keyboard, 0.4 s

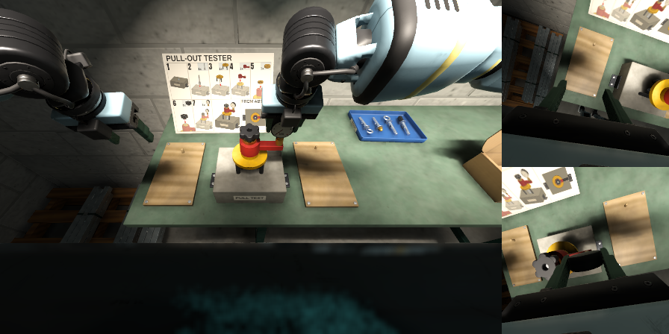R 77 293 346, 0 93 36, 100 1 -2, 55. L -276 288 302, -3 94 33, 100 0 8, 68. Base. Head 0 53. Camera 541, 0 80 60, 100 0 0

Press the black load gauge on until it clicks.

R> f1 z15
